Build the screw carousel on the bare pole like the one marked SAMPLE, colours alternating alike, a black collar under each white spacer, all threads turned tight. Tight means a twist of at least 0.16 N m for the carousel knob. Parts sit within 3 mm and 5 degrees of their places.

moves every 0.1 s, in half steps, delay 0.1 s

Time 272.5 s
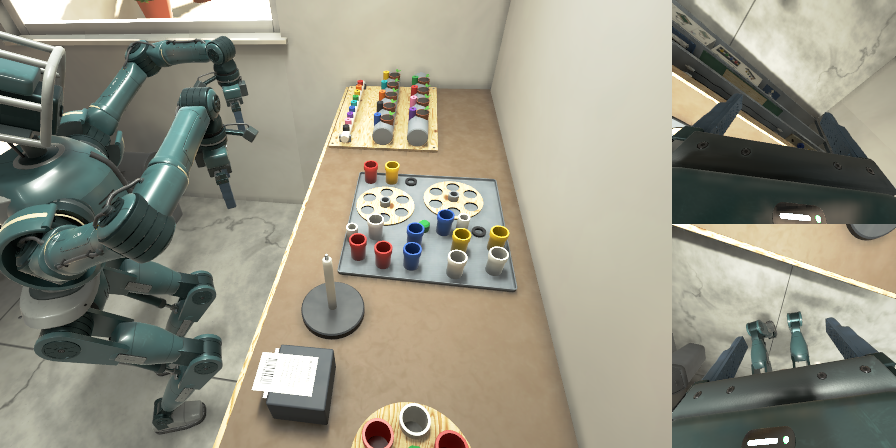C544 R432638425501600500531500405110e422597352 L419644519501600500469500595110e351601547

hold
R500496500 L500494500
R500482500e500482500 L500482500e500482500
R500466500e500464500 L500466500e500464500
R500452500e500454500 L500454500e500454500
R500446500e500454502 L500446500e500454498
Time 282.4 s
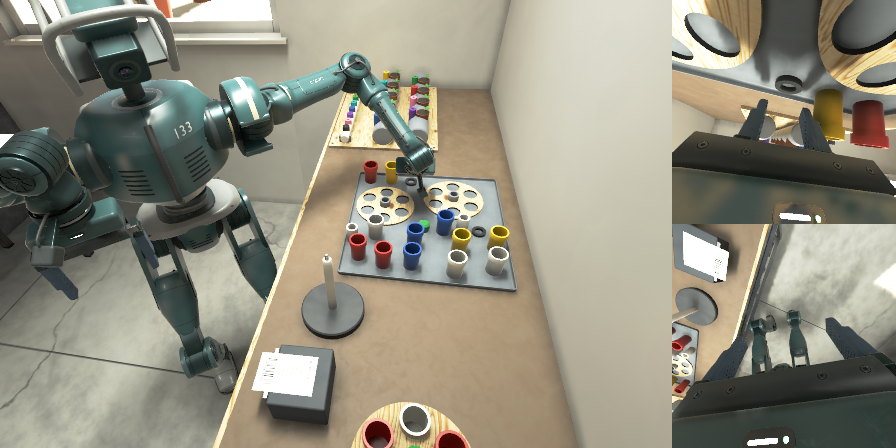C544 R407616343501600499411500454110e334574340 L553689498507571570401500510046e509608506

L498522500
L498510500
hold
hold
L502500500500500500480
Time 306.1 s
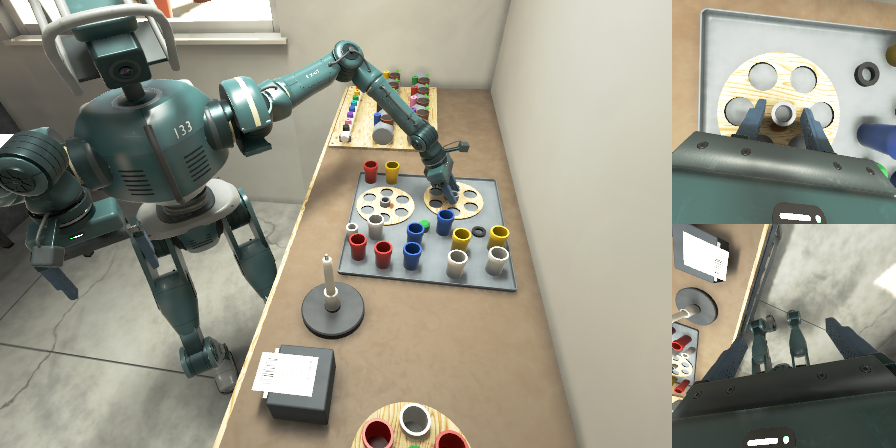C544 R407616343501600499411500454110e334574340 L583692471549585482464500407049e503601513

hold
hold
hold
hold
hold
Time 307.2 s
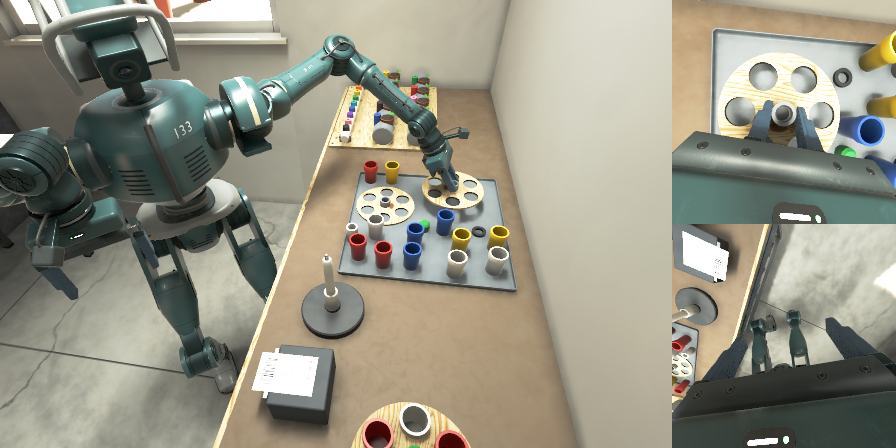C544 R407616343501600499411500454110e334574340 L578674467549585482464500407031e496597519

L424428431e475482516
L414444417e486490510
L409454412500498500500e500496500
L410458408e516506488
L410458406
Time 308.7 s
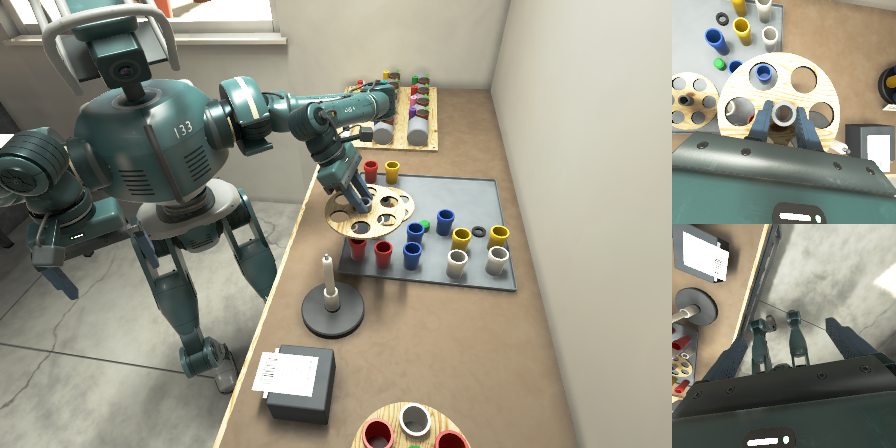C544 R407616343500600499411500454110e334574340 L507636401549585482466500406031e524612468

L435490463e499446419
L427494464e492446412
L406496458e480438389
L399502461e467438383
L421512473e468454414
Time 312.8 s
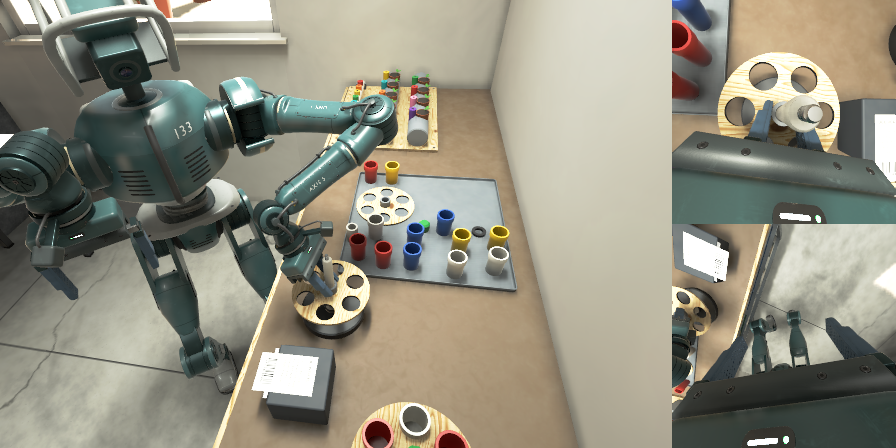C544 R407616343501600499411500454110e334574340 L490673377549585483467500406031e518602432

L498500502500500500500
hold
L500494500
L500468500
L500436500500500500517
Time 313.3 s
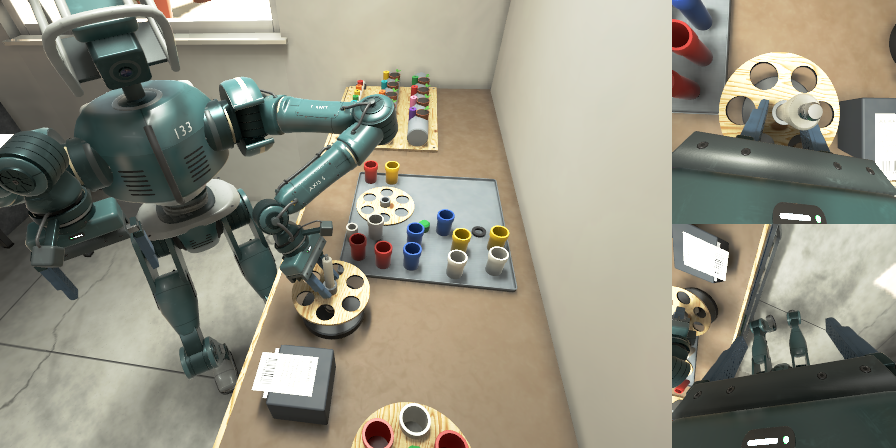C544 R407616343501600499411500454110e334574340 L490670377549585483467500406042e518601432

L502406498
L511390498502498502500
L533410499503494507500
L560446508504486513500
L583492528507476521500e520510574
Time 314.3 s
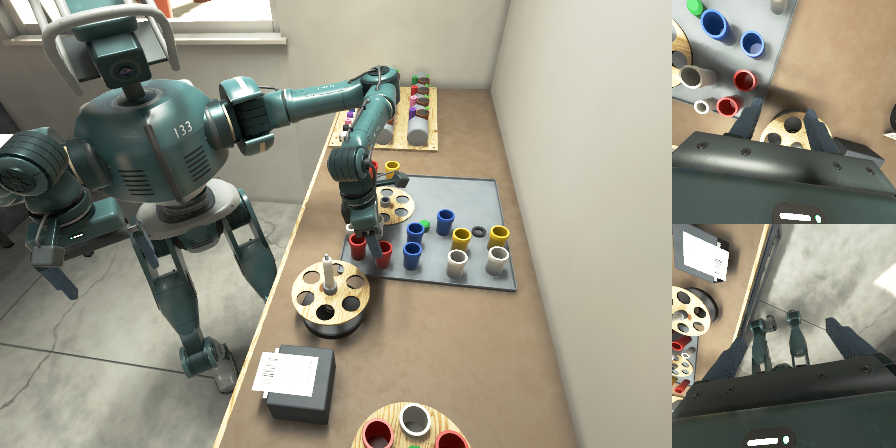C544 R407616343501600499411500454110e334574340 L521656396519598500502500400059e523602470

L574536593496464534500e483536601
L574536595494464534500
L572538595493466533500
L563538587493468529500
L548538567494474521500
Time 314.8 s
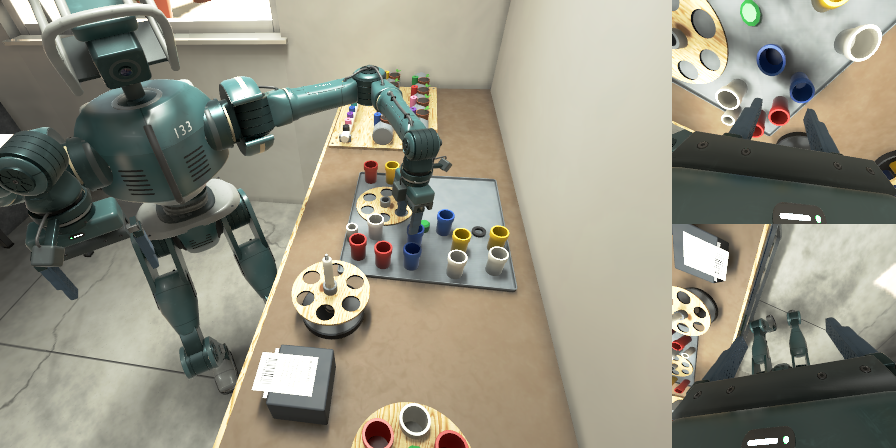C544 R407616343501600499411500454110e334574340 L539666421488599496533500406059e517610493

L533536544496482513500
L517528521497492506500
L505518509
L500508500500500500500
L500504500
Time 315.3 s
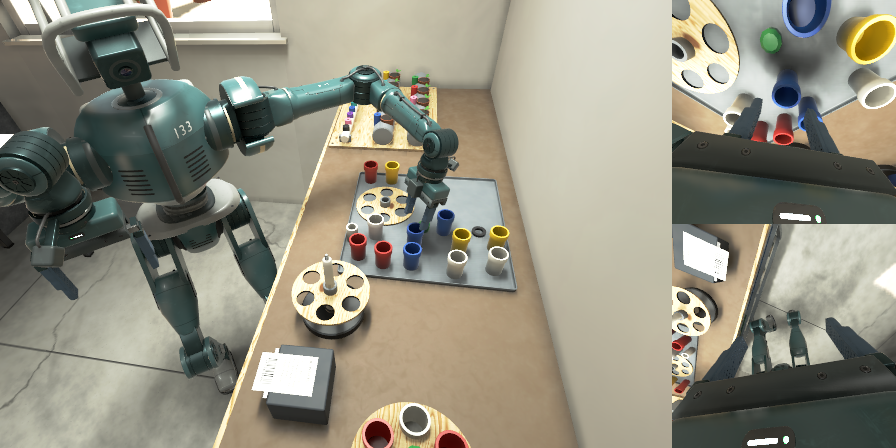C544 R407616343501600499411500454110e334574340 L544673427482598492541500409059e516611496

hold
hold
hold
L500524498
L500546498
L500546500
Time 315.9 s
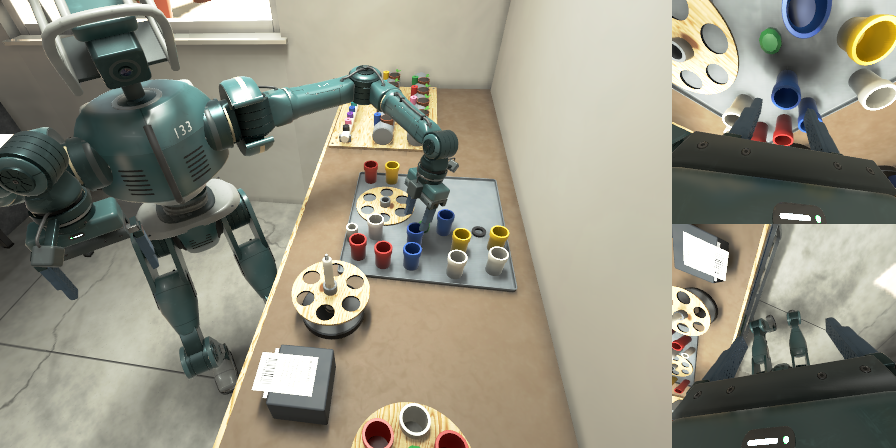C544 R407616343501600499411500454110e334574340 L544674427482598492541500409059e516611496

L500530500
L500514500
hold
hold
L500500498500500500474
hold
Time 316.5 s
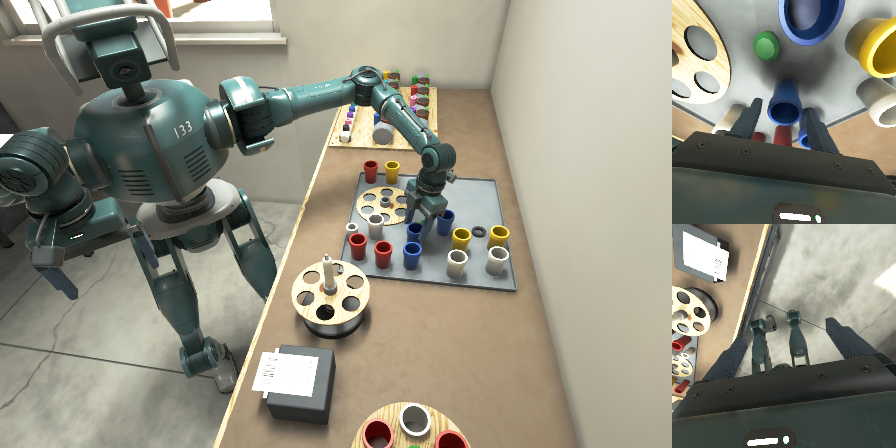C544 R407616343501600499411500454110e334574340 L544682427482598492541500409059e516611495

L500500500
hold
hold
hold
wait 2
L497470495
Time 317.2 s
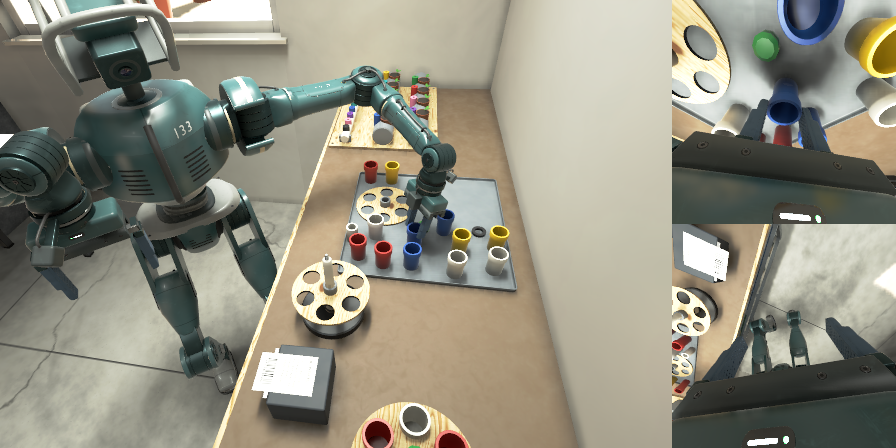C544 R407616343501600499411500454110e334574340 L544682427482598492541500409044e516611495

L491438490
L483414481500498500500
L473408469500496500500
L454422450500494500500
L434446432502492500500
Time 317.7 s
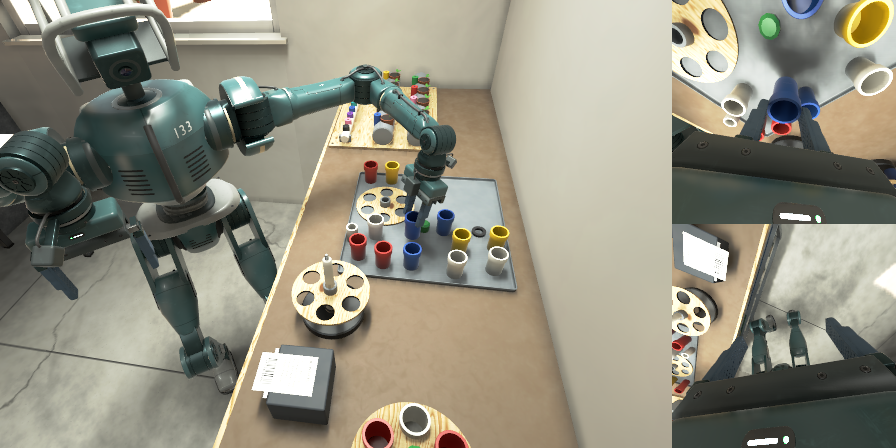C544 R407616343501600499411500454110e334574340 L539663422483598491543499410044e517610494

L422468418500492500500
Re500500500 L417480411500490502500e520478442
L414486409500490502500
L414484409500490500500
L415490413500490500500
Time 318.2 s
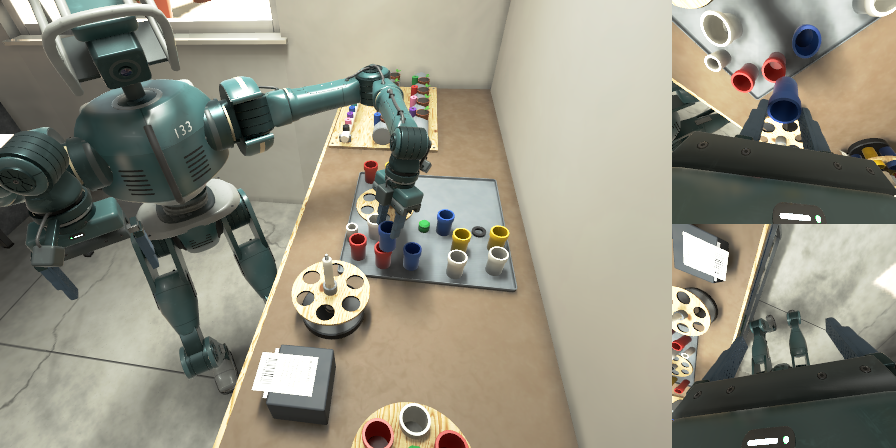C544 R407616343501600499411500454110e334574340 L518656400483598490550500414044e522604477

L421494416498490502500
L438504435498492502500
L458514457e501486456
L481516481500498500500e500490478
L495512493e500498490
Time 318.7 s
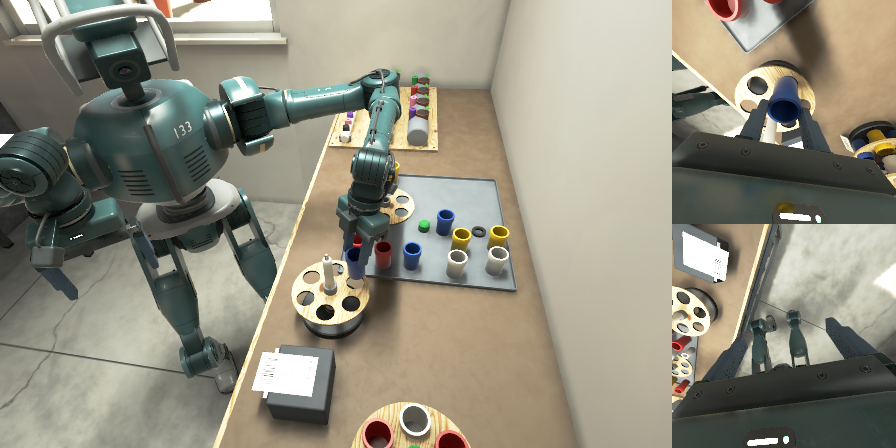C544 R407616343501600499411500454110e334574340 L502657382483598489556500417044e523600462

L502508500
L502504500
hold
hold
hold
L500506500
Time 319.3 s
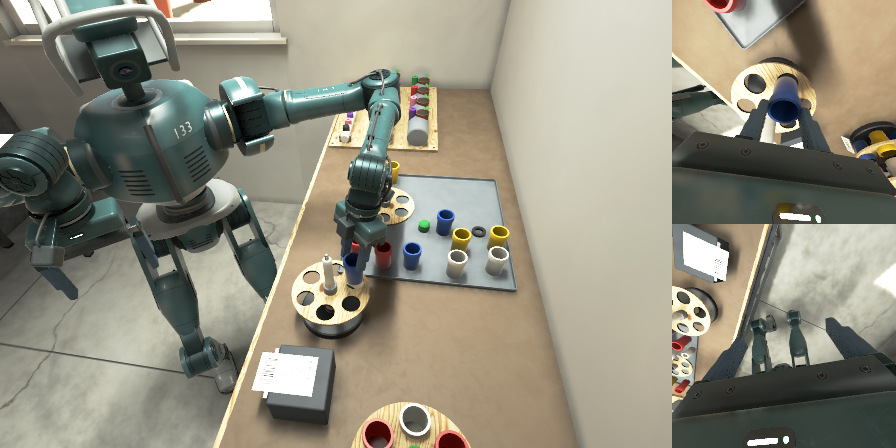C544 R407616343501600499411500454110e334574340 L502658382484598489556500417044e523601462

L500512498
L502518498
L502524498
L500536500
L500546500
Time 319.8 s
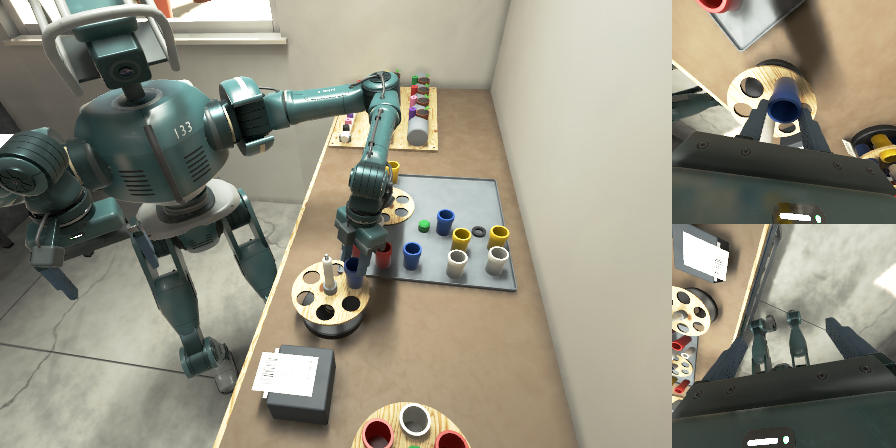C544 R407616343501600499411500454110e334574340 L502664382484598489556500417044e524603462

L500548500
L500542500
L500528500
L500514500
L500506500
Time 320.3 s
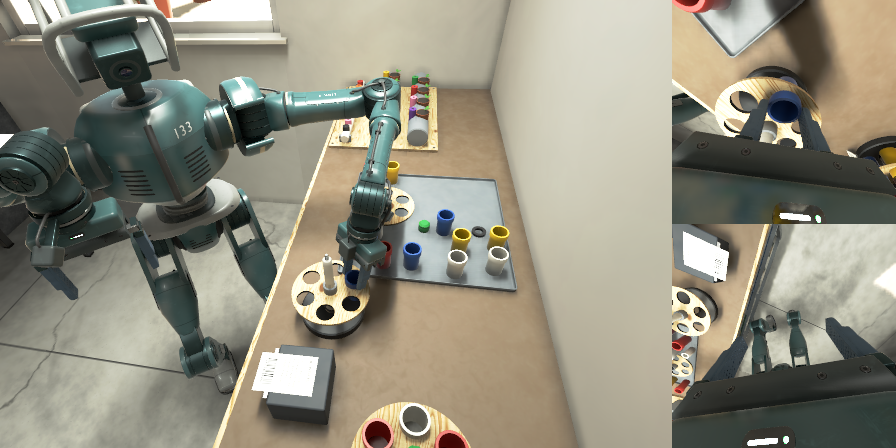C544 R407616343501600499411500454110e334574340 L502673382484598489556500417044e524605461

hold
hold
hold
L500500500500500500510
L500500500500500500509
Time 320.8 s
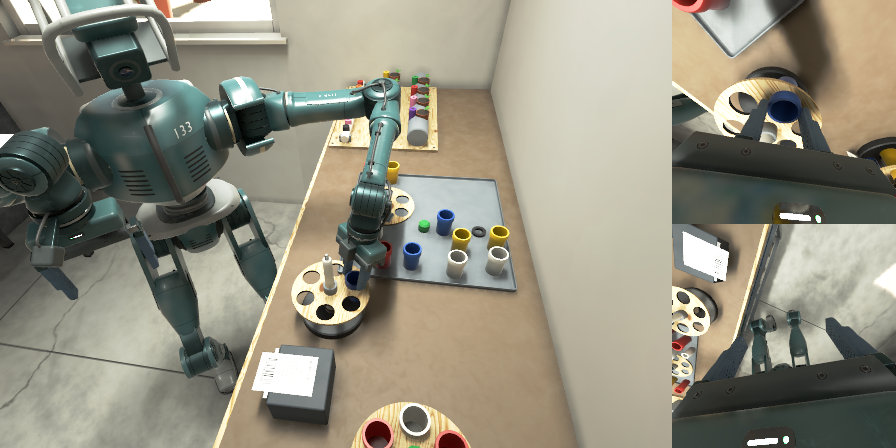C544 R407616343501600499411500454110e334574340 L502673382484598489556500417048e524605461

hold
hold
L504490503500498500500
L511472506500494500500
L530460515500486500506
L556466529500474500500
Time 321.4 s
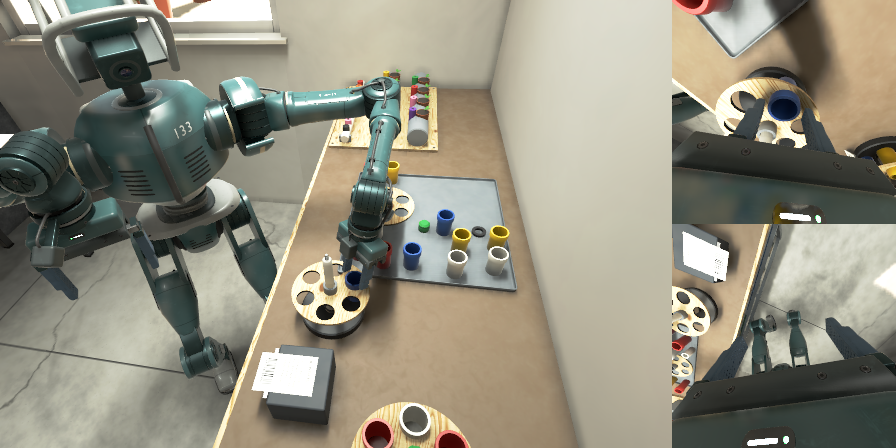C544 R407616343501600499411500454110e334574340 L504670383484598488559500419054e524605464

L582478542500462500500
L599494551500456500500
L605502554500452500500
L607504554500450500500
L608504556500450500500
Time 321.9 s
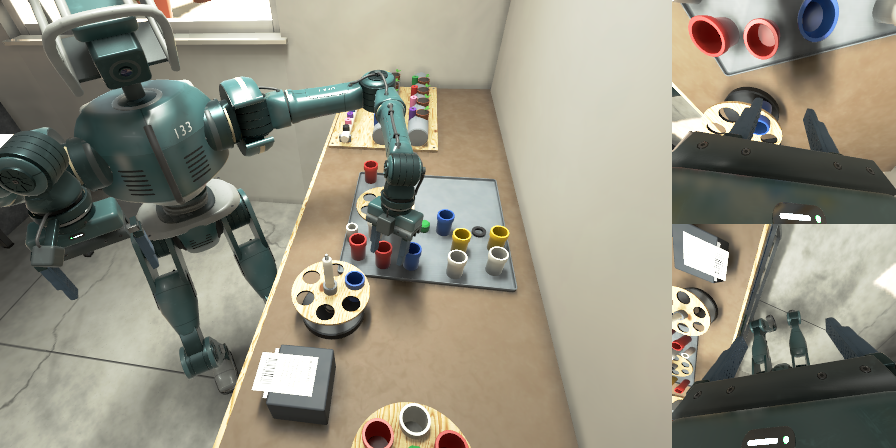C544 R407616343501600499411500454110e334574340 L527666395489598483584500446059e522607480

L606506556502452498500
L608504556502452498500
L611504555500450498500
L607506554500452500500
L601510553500454500500
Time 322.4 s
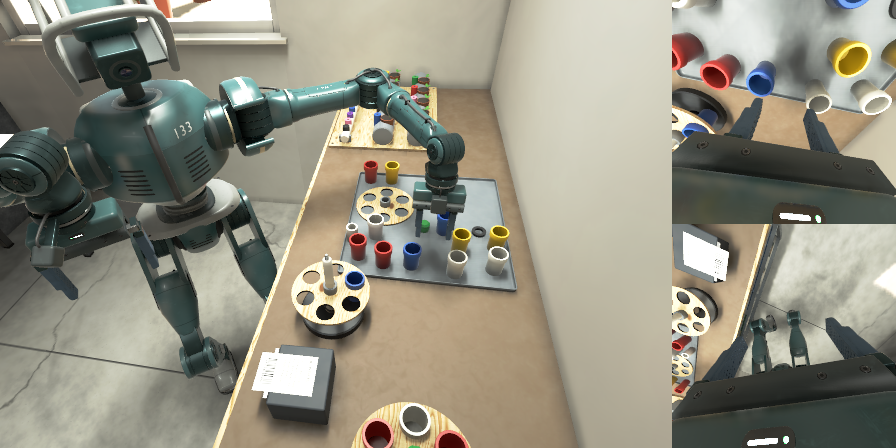C544 R407616343501600499411500454110e334574340 L556667410497598480599500489059e520609486

L584514544500460498500e501494496
L562520532500472498500
L536520516500484498500
L513520506
L502512500
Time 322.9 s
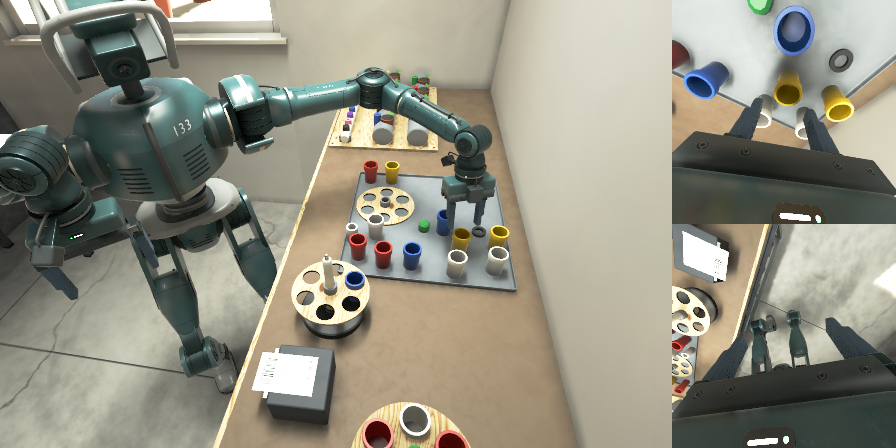C544 R407616343501600499411500454110e334574340 L573672419503598480599500516059e520609484

hold
L500502500
hold
hold
hold
L500524500
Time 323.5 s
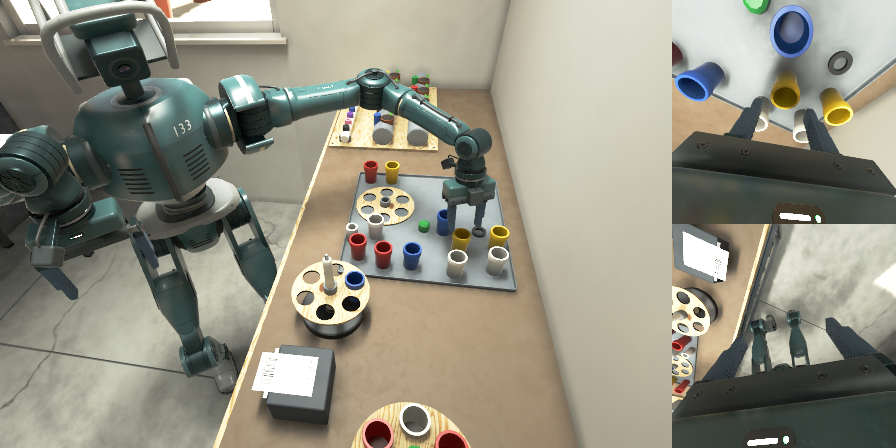C544 R407616343501600499411500454110e334574340 L573673419503598480599500516059e520609484

L500546500
L500546500
L500530500
hold
L500504500
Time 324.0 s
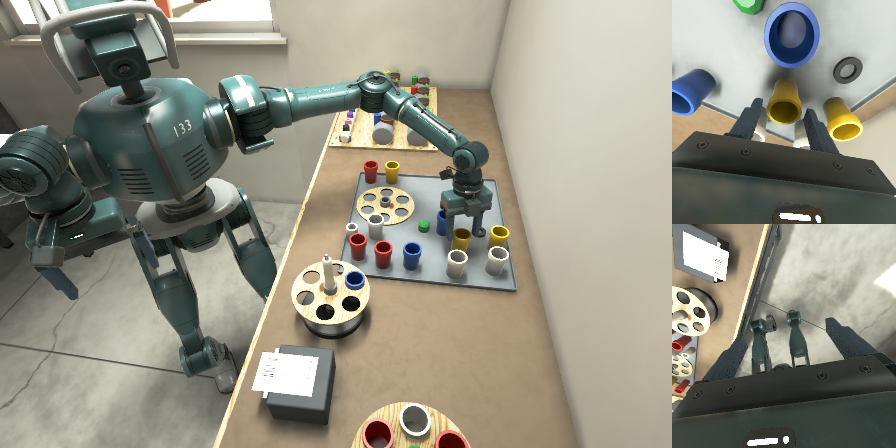C544 R407616343501600499411500454110e334574340 L573682419503598480599500516059e521610483

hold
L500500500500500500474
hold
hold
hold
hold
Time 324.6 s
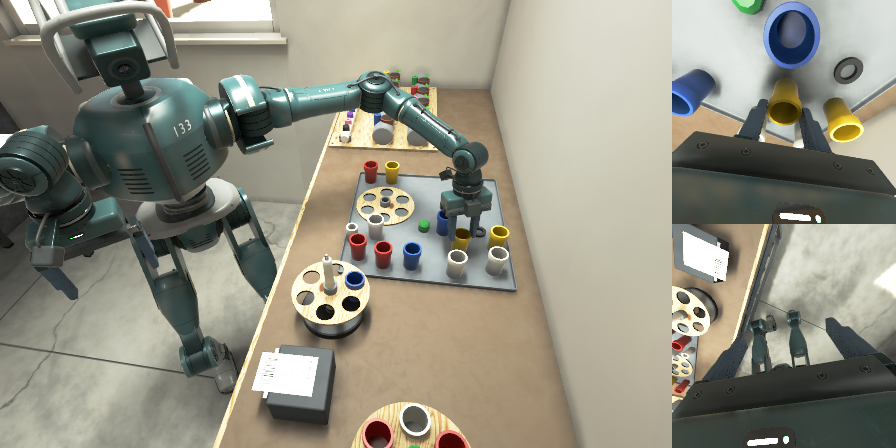C544 R407616343501600499411500454110e334574340 L573682419503598480599500516045e521610483

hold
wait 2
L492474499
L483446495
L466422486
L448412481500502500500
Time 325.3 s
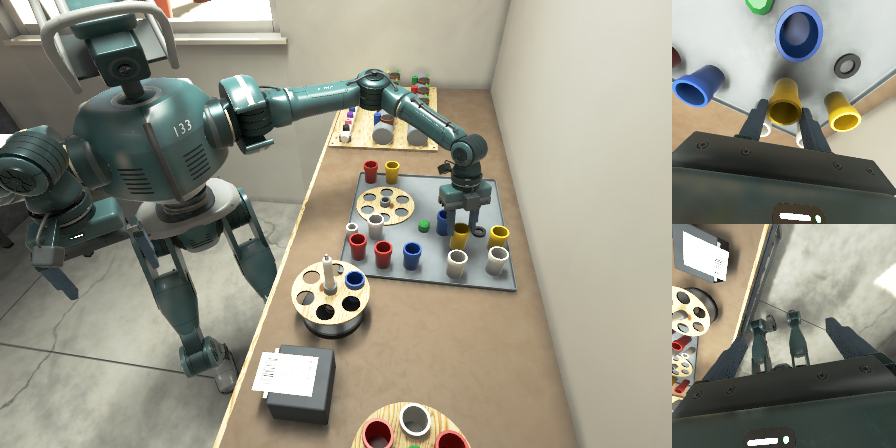C544 R407616343501600499411500454110e334574340 L569672418503598480599500516045e520609486

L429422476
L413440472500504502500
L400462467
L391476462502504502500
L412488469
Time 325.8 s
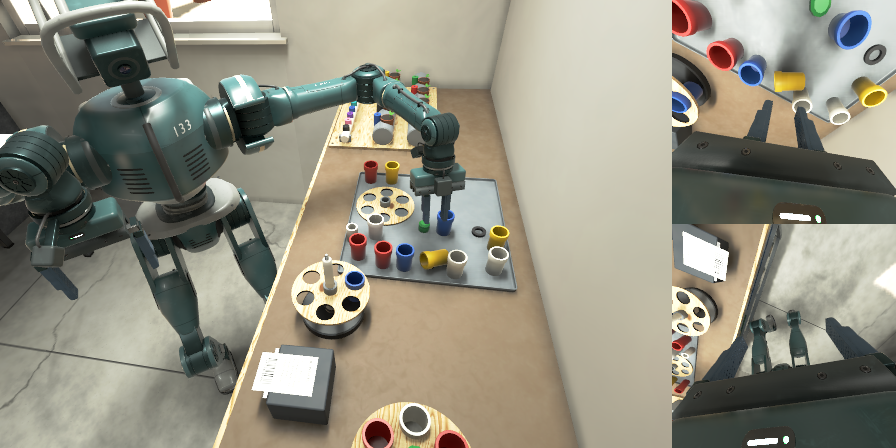C544 R407616343501600499411500454110e334574340 L546657410503598480599500513033e518608491

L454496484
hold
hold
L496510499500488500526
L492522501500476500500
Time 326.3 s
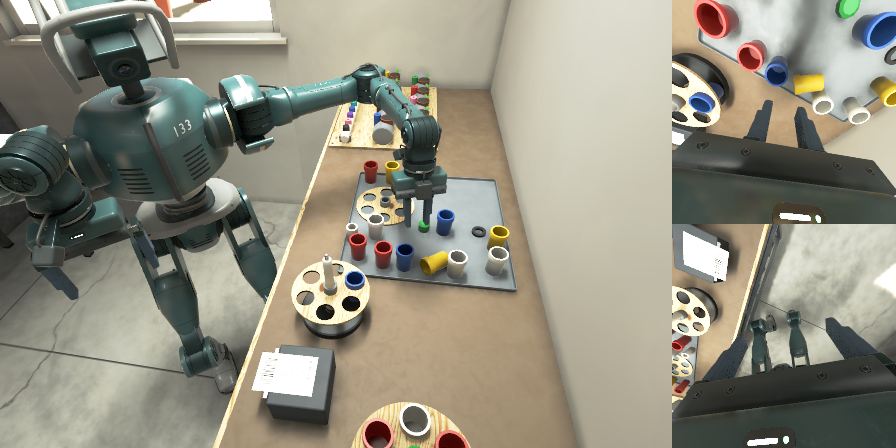C544 R407616343501600499411500454110e334574340 L540657408503598481599500516037e518608491

L489534502500464500500
L488540502500456500500
L486542502500454500500
L486542502500454500500
L490536500500462500500
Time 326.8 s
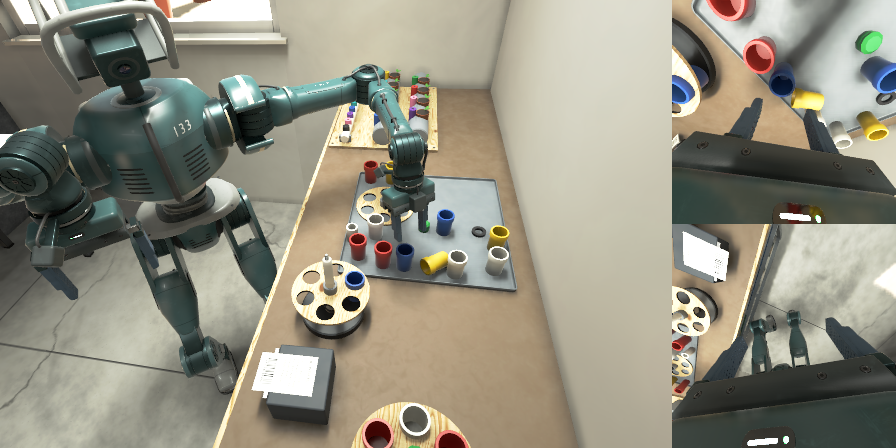C544 R407616343501600499411500454110e334574340 L537668408510598483586500552059e518609491

L492528501500470500500
L494520501500482500500
L498512500
L500508500
hold
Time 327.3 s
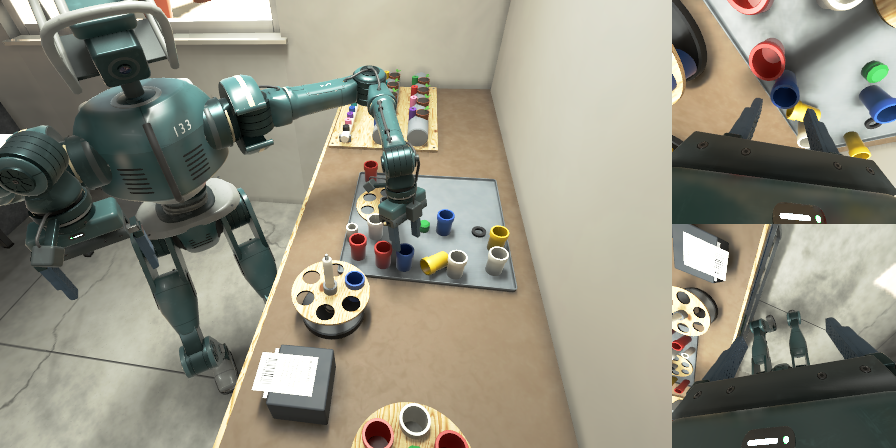C544 R407616343501600499411500454110e334574340 L536673408512598485577500563059e518609491

L500502500
hold
hold
L500524500
L500546500
L500544500
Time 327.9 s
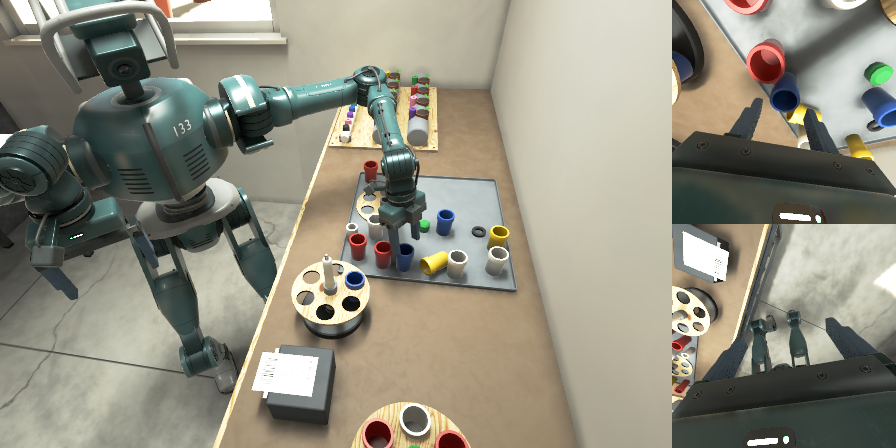C544 R407616343501600499411500454110e334574340 L536678408512598485577500563059e518610490

L500528500
L500514500
hold
hold
L500500500500500500474
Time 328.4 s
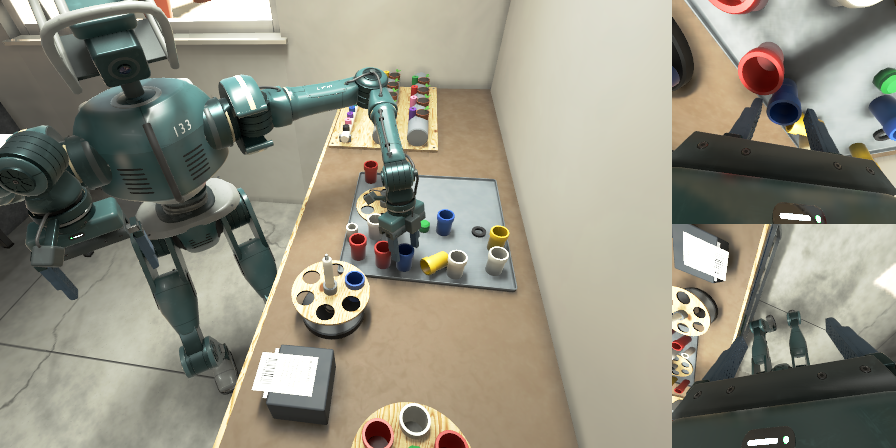C544 R407616343501600499411500454110e334574340 L536682408512598485577500563059e519610489

hold
hold
hold
hold
hold
L500468500
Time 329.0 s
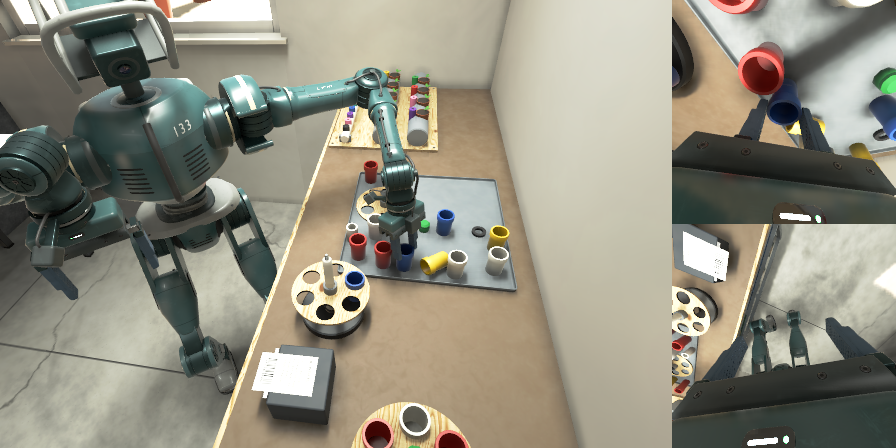C544 R407616343501600499411500454110e334574340 L536682408512598485577500563045e519610489

L498432500
L488406496
L475400490500502500500
L445414477500504500500
L414438468500504500500
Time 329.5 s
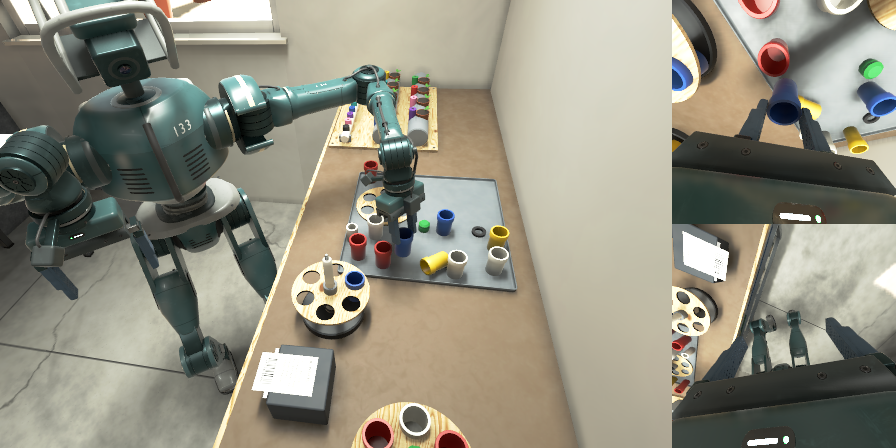C544 R407616343501600499411500454110e334574340 L532662407513598484578500563045e518608490

L391458460500504500500
Re500500500 L382470456500504500500e519484436
L374482453500506500500e520480418
L376490453500506500500e517482408
L378502456500506502500e511486396
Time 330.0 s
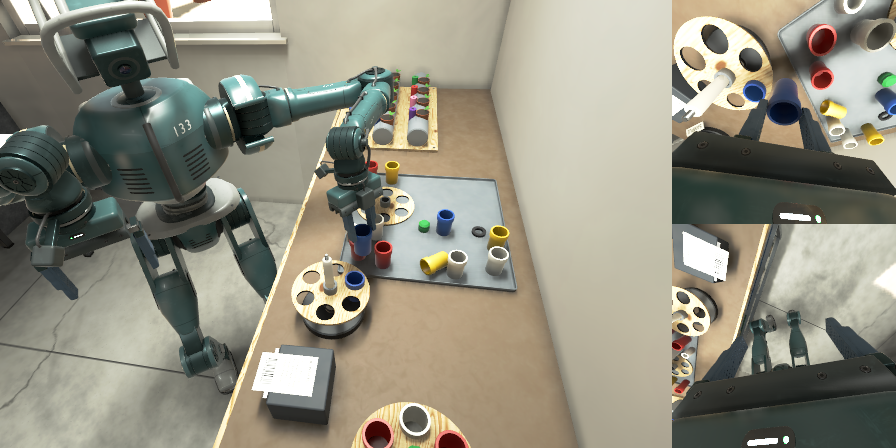C544 R407616343501600499411500454110e334574340 L502653396513598484581499559045e523605471

L387510459500506502500e503486395
L412520467e498492413
L441524478e496502439
L469522489500502502500
L490516496
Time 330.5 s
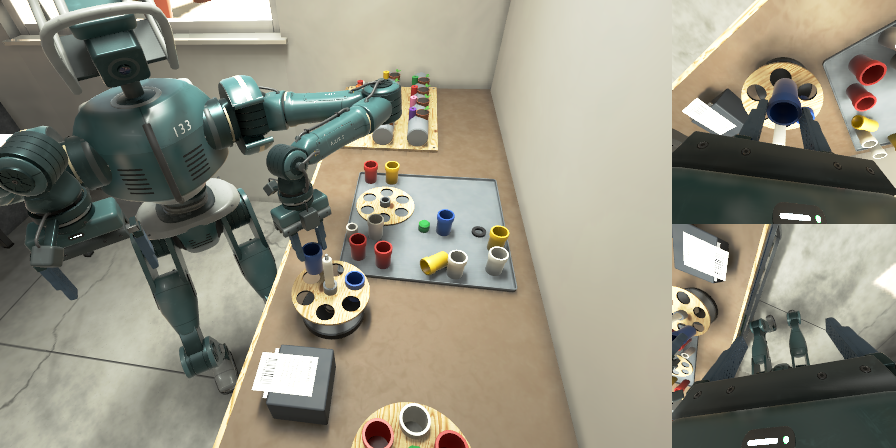C544 R407616343501600499411500454110e334574340 L478657387511598484583500556045e523604451

L500508500
L502506500
hold
hold
hold
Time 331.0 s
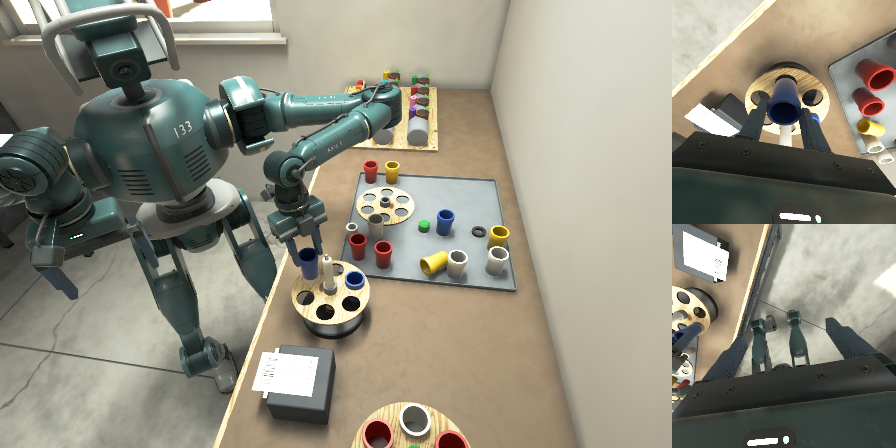C544 R407616343501600499411500454110e334574340 L478658387511598483583500556045e523604451

L500506500
L500514500
L500520500
L500524500
L500536502
L500546500
